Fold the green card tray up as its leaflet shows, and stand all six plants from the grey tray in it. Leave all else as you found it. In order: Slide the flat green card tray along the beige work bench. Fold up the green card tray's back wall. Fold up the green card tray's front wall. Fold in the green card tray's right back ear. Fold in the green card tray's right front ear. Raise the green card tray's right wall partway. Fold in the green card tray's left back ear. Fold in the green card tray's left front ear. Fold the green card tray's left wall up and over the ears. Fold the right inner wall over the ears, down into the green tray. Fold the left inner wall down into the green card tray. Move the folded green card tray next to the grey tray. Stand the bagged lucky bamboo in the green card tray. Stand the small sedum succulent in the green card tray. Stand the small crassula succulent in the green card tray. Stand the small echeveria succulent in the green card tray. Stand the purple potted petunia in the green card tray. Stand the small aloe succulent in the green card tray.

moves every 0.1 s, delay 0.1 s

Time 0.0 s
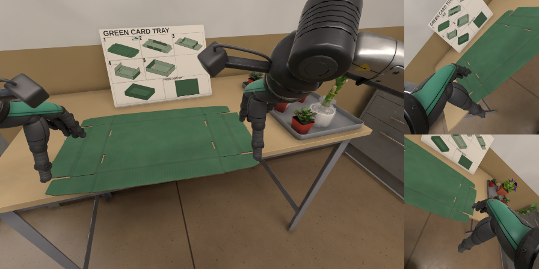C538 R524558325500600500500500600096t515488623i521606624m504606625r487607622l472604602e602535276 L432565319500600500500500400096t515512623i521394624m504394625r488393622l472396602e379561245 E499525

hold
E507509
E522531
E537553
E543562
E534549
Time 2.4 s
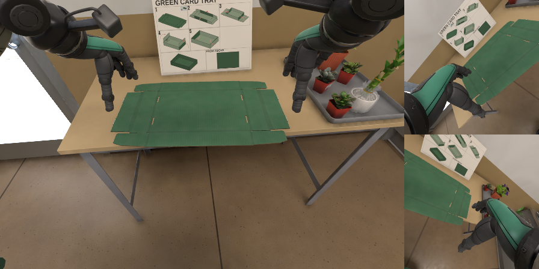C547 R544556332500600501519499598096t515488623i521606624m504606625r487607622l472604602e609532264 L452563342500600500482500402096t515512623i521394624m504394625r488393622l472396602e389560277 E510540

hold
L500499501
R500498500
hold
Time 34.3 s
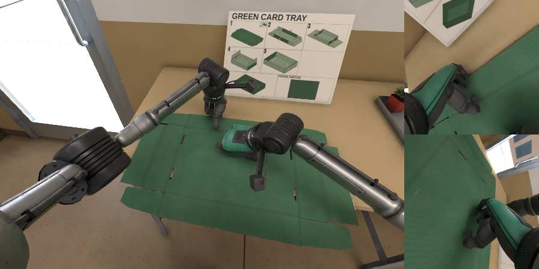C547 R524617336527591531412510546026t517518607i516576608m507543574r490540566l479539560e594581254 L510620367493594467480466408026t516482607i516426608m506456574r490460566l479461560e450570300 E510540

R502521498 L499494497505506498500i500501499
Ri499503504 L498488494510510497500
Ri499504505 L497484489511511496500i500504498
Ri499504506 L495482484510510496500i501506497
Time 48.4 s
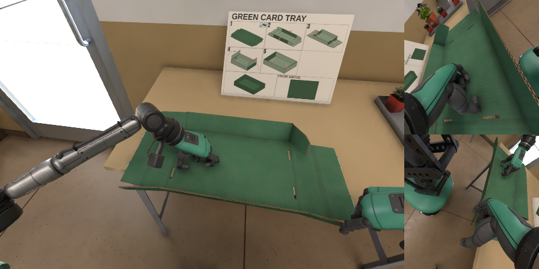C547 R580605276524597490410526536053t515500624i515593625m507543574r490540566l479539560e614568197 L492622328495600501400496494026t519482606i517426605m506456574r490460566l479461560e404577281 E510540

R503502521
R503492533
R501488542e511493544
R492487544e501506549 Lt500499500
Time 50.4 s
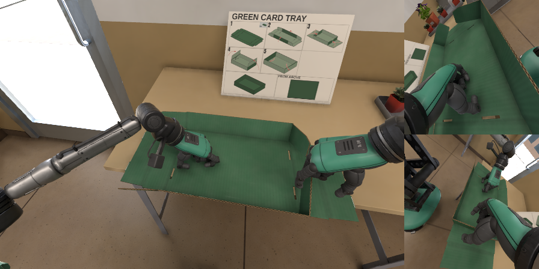C547 R558592296512599495407513534037t515511625i515583626m507543572r490540564l479539558e613574227 L492622328496600501400496494025t517481606i517426605m506456574r490460566l479461560e404577280 E510540

R549516497507496524500t500491491i499506486e490511457
R545523498507496523500t500495483i500505483
R541528498507496524500i500496488 Lt499501500
R536535497506496524500t499502492i500498495
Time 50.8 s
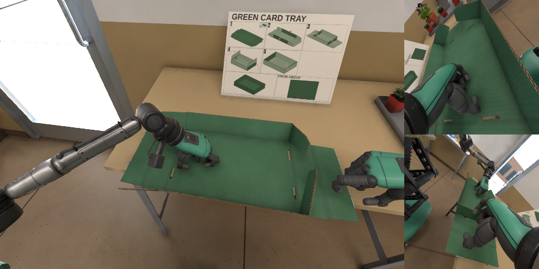C547 R578599294473596508408472527031t517514613i516578610m507543574r490540566l479539560e609579208 L492622328495600501400496494026t517482606i517427605m506456574r490460566l479461560e404577281 E510540

R530537497505496522500t500502497i500498499
R517525499503497514500t500501500i501497499l500500499
R505510501t500504499i501494498m500500498r500500498l500500498
R500503502t500501500i500500499m499500500r499500500l501500500 Lt500500501i497485507
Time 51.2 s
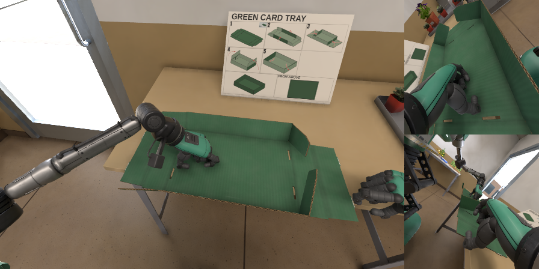C547 R587610292448585513418447520027t516517608i517574608m507543574r490540566l478539560e603585209 L492622328495600501400495494026t517482606i517427605m506456574r490460566l479461560e403577280 E510540

Rt500501499i499502501 Lt501500500
R500504502i499503501m500500501r500500501l500500501
R499514502 Lt500501500
R497526503
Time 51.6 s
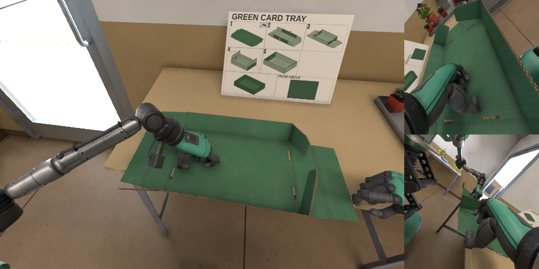C547 R587611292449585512417447520026t516518607i516575608m506543574r490540566l479539560e603585209 L492622328495600501400496494025t517482606i517426605m506456574r490460566l479461560e404577281 E510540

R495529503 Lt501500500
R494525503
R490516504
R485508505
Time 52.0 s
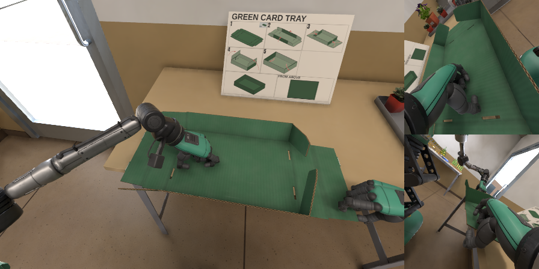C547 R584622293449585512417447520026t516518607i516575608m506543574r490540566l478539560e601588210 L492622328496600501400496494025t518482606i517426605m506456574r490460566l479461560e404577280 E510540

R484501505
R486497505
R491487504499500499500
R496477503499500497500
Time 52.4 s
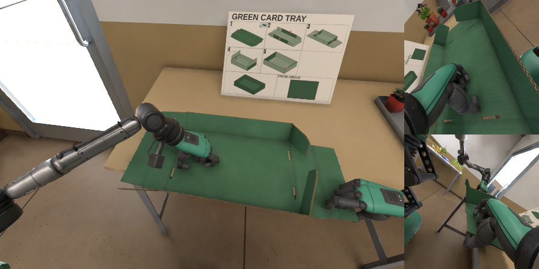C547 R578621294449585512417448520026t516518607i516575608m506543574r490540566l478539560e599589210 L492622328496600501400496494025t518482606i517426605m506456574r490460566l479461560e404577280 E510540

R497469505499500495500
R493465509499500495500
R487463518498500494500
R481464526498500493500t500501499
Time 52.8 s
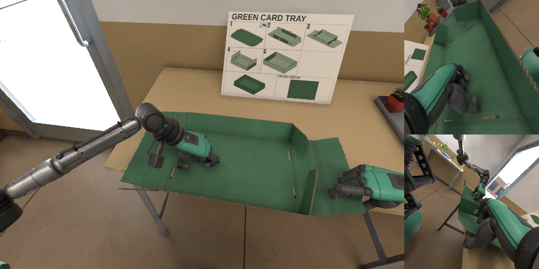C547 R576608296455589511414454521027t517517607i516575608m506543574r490540566l478539560e601587210 L492622328496600501400496494025t518482606i517426605m506456574r490460566l479461560e404577281 E510540

R474468530498500493500
R468472530498500493500t499502499
R463480528498500493500 Lt501501501
R460487526499500493500t499502499
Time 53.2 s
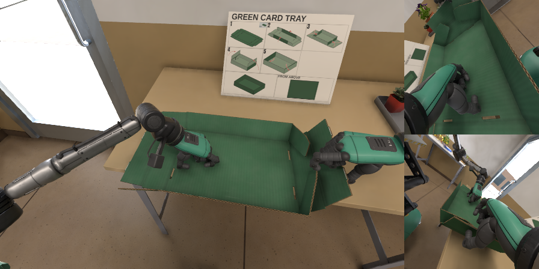C547 R564595308466594508409465522026t517518607i516575608m506543574r490540566l478539560e605584222 L492622328496600501400496494025t518482606i517426605m506456574r490460566l479461560e404577280 E510540

R458496522499500494500t499502499
R460504518499501495500 Li498486507
R466511514499501496500
R475513510500500497500 Lt500500501
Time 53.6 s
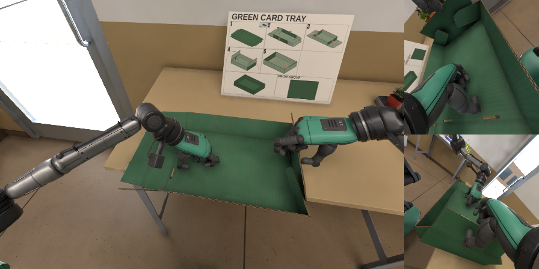C547 R548594316474596506406474523025t517519606i516575608m506543574r490540566l478539560e602584235 L492622328495600501400495494025t518482606i517426605m506456574r490460566l479461560e404577281 E510540

R496503505t499500500
R516490500500500500500 Lt499500500
R527483497
R530481497
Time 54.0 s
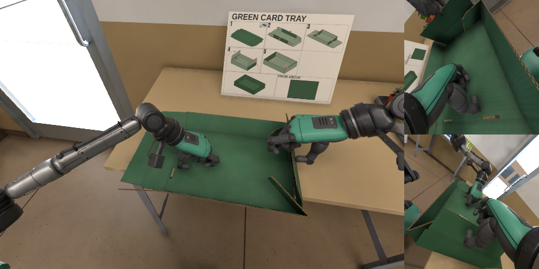C547 R548593316476597506406476523025t516519606i516575608m506543574r490540566l478539560e601584238 L492622328495600501400495494025t518481606i517426605m506456574r490460566l479461560e404577281 E510540

R530481497 Lt499501501
R527481497499501498500 L498515499
R511486499497505491500t500500501 L495499502501500505500t498501501
R494493502495509484500 L492480506503500505500
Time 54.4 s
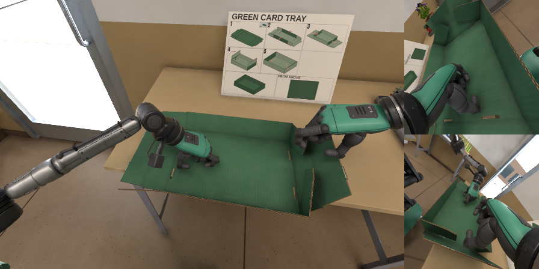C547 R559584314479598506406478525025t516519606i516575608m506543574r490540566l478539560e606580236 L492622327495600501400495494026t517482607i517425606m506456574r490460566l479461560e404577280 E510540

R483502504494510483500 L491465511505500503500t499500500i498489505
R478510504495509486500 L490458514504499502500t500502500i500501498
R473522504497506491500 L485464521502494503500i501507496
R470532505498504495500 L480472531499489504500t499505504i500505500
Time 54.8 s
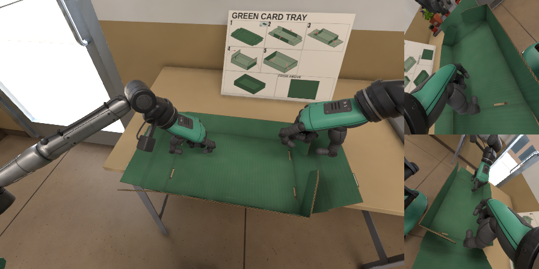C547 R552586315501600499407501538025t516519607i516575608m506543574r490540566l478539560e607576241 L487608332491599506401492492032t516483607i515415611m506456574r490460566l479461560e401572282 E510540

R468538507499504497500 L474481541497484504500t499505505i500501504
R468539508499504497500 L470487549496480504500t499504504i500500503
R471538506499503497500 L469490551495479505500t500506508i500495509
R476538505500502498500 L469489551495479505500t500503506i500498503
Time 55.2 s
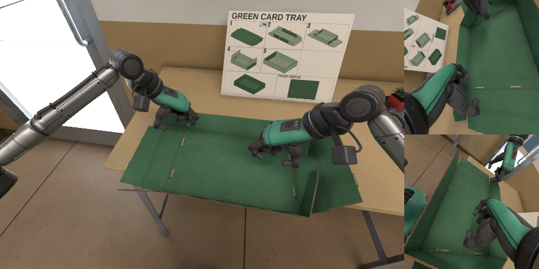C547 R539602317506600496410508543025t516519607i516575608m506543574r490540566l478539560e600581245 L476600350485599498406485468036t515488612i515418613m506456574r490460566l479461560e403567287 E510540

R485537502500502499500 L469489551496479505500t500505508i500493510
R494535500 L470492549496480504500i500498503
R499529500501500500500 L477505537497485503500t500505505i500497506
R500523500 L486517523499491503500t500504504i500496503
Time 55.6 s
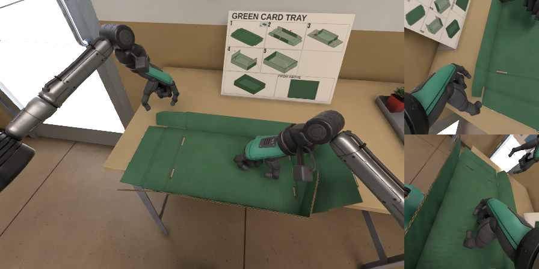C547 R534617319508600495411510545025t516519607i516575608m506543574r490540566l478539560e595586244 L463597371481597485421476444045t515494621i515411623m506456574r490460566l479461560e410562296 E510540

R500518500 L494516510500496502500
R501517498 L498506503t502503501
R502516498 Lt501503500
Ri499504505 Lt499502500
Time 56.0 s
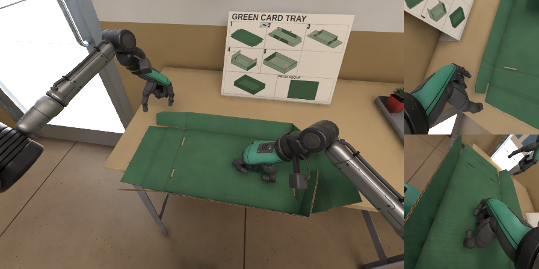C547 R534621320507600498411507545024t516519606i517573604m506543574r490540566l478539560e595587243 L460601375480597483424474440052t516498624i515407626m506456574r490460566l479461560e413562298 E510540

Ri499504506 Lt499501500
Rt501499500i499505506
Ri498506507
Ri498507507
R503515497t501499501i498508508 L501501503
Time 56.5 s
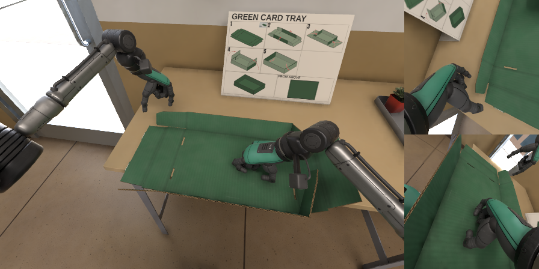C547 R533621320506600498411506545024t516519606i517572604m506543574r490540566l478539560e595587243 L460601375480597484424474440054t515500624i515407626m506456574r490460566l479461560e413562298 E510540

Rt502499501i498509508 L501502504
Ri498510508
Rt501500500
Ri498511508
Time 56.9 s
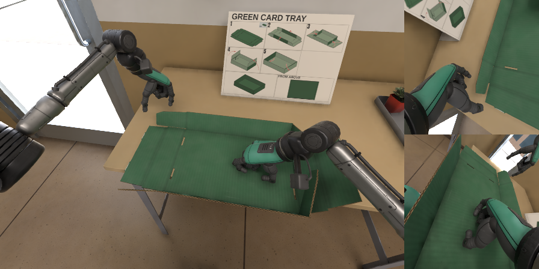C547 R533621320505600498411505545025t517518607i517572605m506543574r490540566l478539560e595587242 L460602375480597484424474440054t515500624i515407626m506456574r490460566l479461560e414562298 E510540

hold
Rt499500500 L500504501
Ri498512507 L500513501
L501521501
L501525500
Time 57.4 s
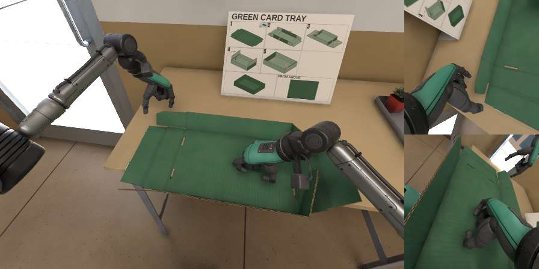C547 R533621320505600498411505545025t517518607i517573606m506543574r490540566l478539560e595587242 L460605375480597484424474440054t515500624i515407626m506456574r490460566l479461560e414562298 E510540

L500520497
Ri498512507 L498508490e487502492
Ri498513507 L497495482500502500500
L495486474500509500500
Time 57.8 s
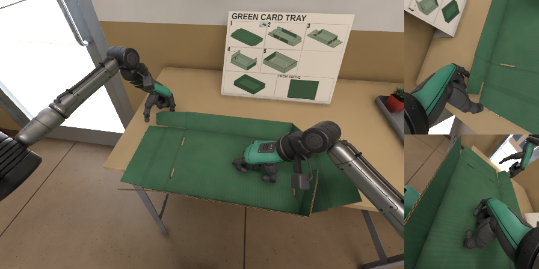C547 R533621320505600498411505545025t517518607i517573606m506543574r490540566l478539560e595587242 L460611372480597484424474440054t515500624i515407626m506456574r490460566l479461560e412565296 E510540

L498482471500515500500
L506482471499518500500
L517485474499518500500
Ri498514507 L526489479499518500500
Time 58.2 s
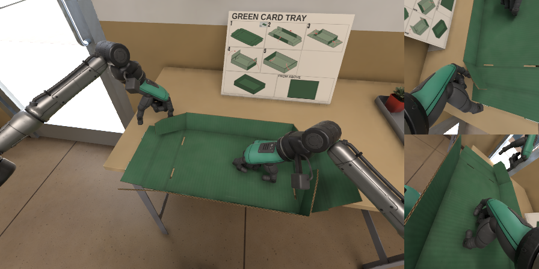C547 R534621320505600498411505545025t517518607i517573606m506543574r490540566l478539560e595587242 L460603361477597489415475455054t515500624i514406626m506456574r490460566l479461560e403564291 E510540

L533493486499518500500i501501499
L537498495499517500500
L538503504499516501500i501499499
L536507511499515501500
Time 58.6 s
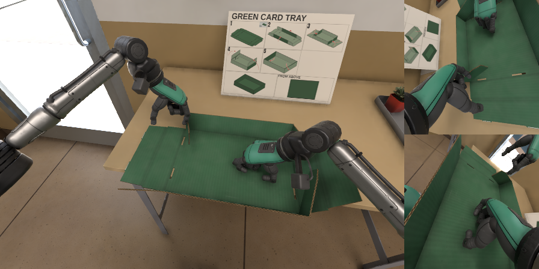C547 R534621320505600498411505545025t517518607i517573606m506543574r490540566l478539560e595587242 L475600354475597495405475481053t515500624i515409625m506456574r490460566l479461560e409564294 E510540

L528501513500512500500
L512482507i500498500
Ri497514507 L495468496i500498500
L482473482
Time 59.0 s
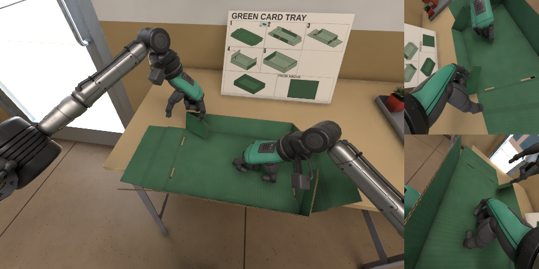C547 R533620320505600498411505545025t517518607i517573606m506543574r490540566l478539560e595587242 L484598357474597498404474494053t515500624i516407625m506456574r490460566l479461560e419563300 E510540

L474486469
L467499458499501500500
L462507452499502500500i500501500e449498463
L460510449498503500500
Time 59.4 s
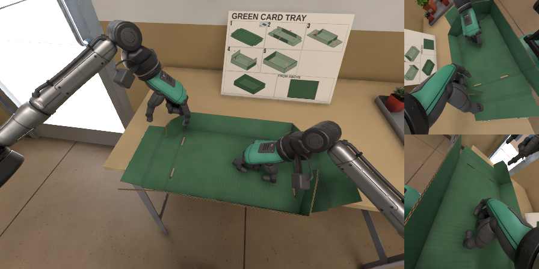C547 R534621320505600498411505545025t517518607i517574606m506543574r490540566l478539560e595587242 L472590342475597500403475495054t515500624i516406625m506456574r490460566l479461560e406562294 E510540

L460509448498503500500
Ri497515507 L461510448498502500500
L462510450498502500500
L465509454498502500500
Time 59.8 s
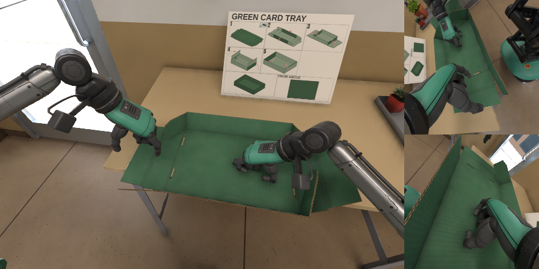C547 R534621320505600498411505545025t517518607i517574606m506543574r490540566l478539560e595587242 L455593320474597501403474499053t515500624i516407625m506456574r490460566l479461560e384555274 E510540

L469508458498502500500e477414454
L477518468e492432469
L484532481e498467483
L492539492
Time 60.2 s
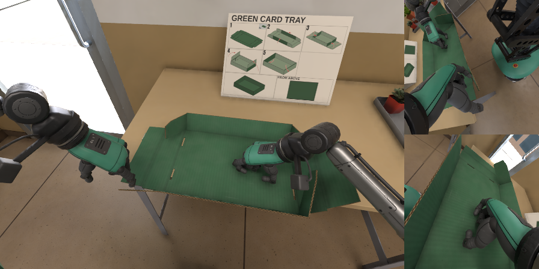C547 R534621320505600499411505545026t517518607i517574606m506543574r490540566l478539560e595587243 L443599304474596501404474502053t515500624i516407625m506456574r490460566l479461560e373526256 E510540

L497533501
L501518509500501500500
L503502517
L507491527
